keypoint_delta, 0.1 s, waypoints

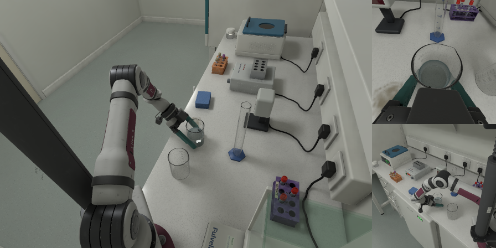R 2 639 529, 64 70 -30, -42 0 -91, 68. Camera 658, -5 72 69, 100 7 0

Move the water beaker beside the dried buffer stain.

R500500500505500511494500489
